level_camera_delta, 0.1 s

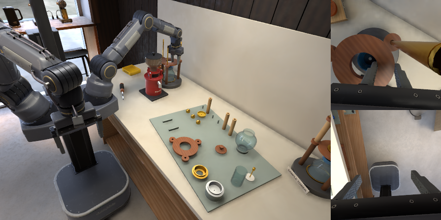R -245 463 441, 0 100 0, -80 0 -60, 110. L 99 593 1395, 7 99 12, 86 0 -51, 37. Base. Camera 781, 2 60 80, 100 -4 0

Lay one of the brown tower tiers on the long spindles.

R500500500 L499501500500500500511 B500500500
